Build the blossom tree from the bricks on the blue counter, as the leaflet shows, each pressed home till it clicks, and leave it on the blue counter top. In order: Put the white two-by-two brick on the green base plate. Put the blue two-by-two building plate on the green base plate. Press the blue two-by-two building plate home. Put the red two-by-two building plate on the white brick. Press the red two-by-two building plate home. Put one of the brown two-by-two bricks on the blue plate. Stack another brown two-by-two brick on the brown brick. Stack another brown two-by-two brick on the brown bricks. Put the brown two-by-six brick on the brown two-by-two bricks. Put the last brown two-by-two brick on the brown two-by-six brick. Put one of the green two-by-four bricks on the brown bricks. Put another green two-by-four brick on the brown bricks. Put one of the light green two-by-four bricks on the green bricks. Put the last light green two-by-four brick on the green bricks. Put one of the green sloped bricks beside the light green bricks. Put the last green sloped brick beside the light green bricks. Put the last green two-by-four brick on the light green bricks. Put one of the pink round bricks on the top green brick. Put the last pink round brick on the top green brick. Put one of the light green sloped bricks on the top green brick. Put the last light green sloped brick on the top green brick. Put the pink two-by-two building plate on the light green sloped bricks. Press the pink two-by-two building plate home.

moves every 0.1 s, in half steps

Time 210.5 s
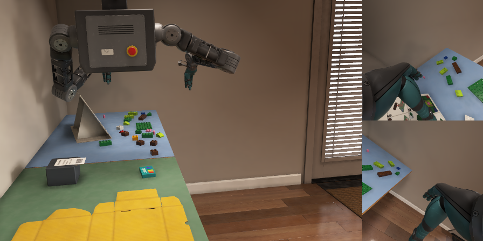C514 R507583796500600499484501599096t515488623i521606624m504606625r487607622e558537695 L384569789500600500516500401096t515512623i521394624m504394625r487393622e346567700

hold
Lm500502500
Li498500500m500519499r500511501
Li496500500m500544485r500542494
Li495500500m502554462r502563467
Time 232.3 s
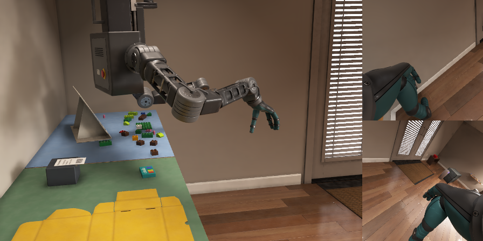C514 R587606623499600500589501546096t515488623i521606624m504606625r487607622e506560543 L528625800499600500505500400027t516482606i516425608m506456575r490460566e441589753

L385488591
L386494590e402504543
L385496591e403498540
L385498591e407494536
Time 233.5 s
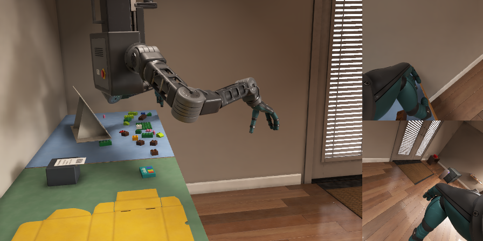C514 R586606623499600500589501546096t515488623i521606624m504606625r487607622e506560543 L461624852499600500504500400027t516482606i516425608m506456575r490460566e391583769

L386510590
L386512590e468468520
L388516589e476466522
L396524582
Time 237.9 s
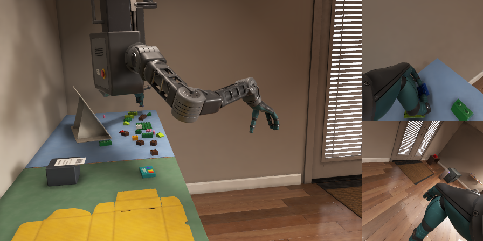C514 R586606623499600500589501546096t515488623i521606624m504606625r487607622e506560543 L420625880499600501509501400016t517475607i517433608m506456566r490459559e383574774

L474432462
L482468471497496499500t500491496m500499498r500499498
hold
L498498497
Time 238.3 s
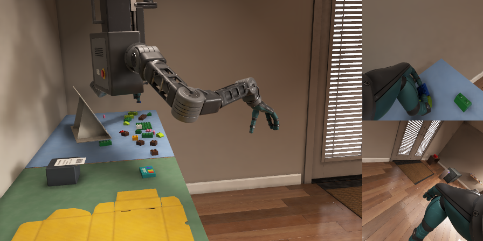C514 R586606623499600500589501546096t515488623i521606624m504606625r487607622e506560543 L417619875499600500512500401016t517475607i517433609m506455564r490457556e376574771

hold
hold
hold
R500492500e500492500 L500492500e496488500
R500476500e500476500 L500476500e496472500
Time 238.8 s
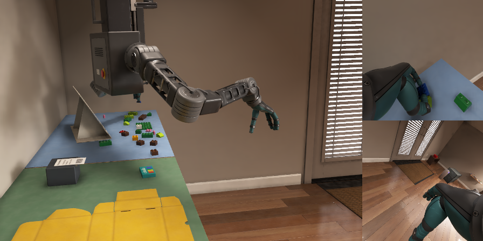C514 R586606623499600500589501546096t515488623i521606624m504606625r487607622e506560543 L417619875499600500512500401016t517475607i517433609m506455564r490457556e375573771

R500458500e500460500 L500458500e497458502
R500446500e502452499 L500448500e498454501
R500446500e502452499 L500446500e498454501
R500452500e502454499 L500452500e500456500
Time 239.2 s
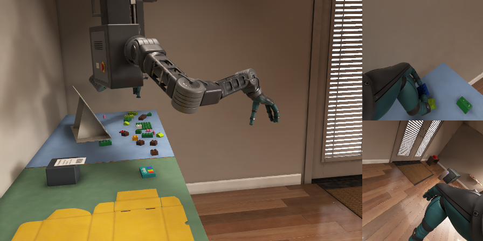C514 R586596623499600500589501546096t515488623i521606624m504606625r487607622e506551543 L417609875499600500512500401016t517475607i517433609m506455564r490457556e375565771

R500456500e500456500 L500456500e500456500
R500458500e500456500 L500458500e500456500
R500458500e500456500 L500456500e500456500
R500460500e500458500 L500460500e500456500
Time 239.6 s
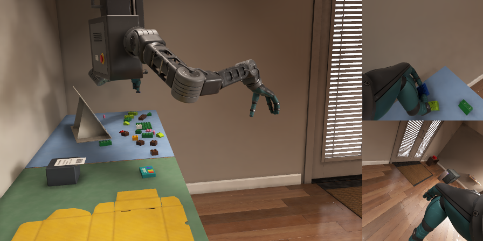C514 R586587623499600500589501546096t515488623i521606624m504606625r487607622e506542543 L417600875499600500512500401016t517475607i517433609m506455564r490457556e375556771

R502470499e498462501 L500468500e502460499
R500486500e497478502 Li502512495m500500499r500499499e502476499
hold
hold
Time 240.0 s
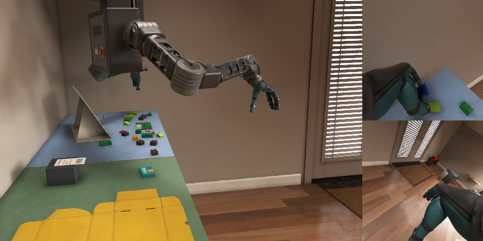C514 R586583623499600500589501546096t515488623i521606624m504606625r487607622e506537543 L417596875499600500512500401016t517475607i517433609m506455563r490457555e375550771

hold
hold
hold
B499497500
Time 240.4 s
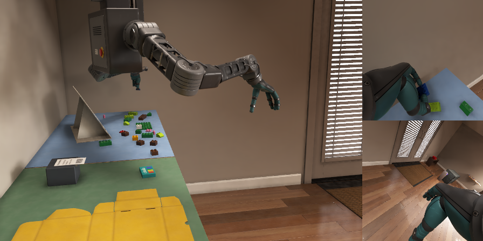C514 R586583623499600500589501546096t515488623i521606624m504606625r487607622e506537543 L417596875499600500512500401016t517475607i517433609m506455563r490456555e375551771

B497489500
R501498497 B493476500
B488464500
B484453500
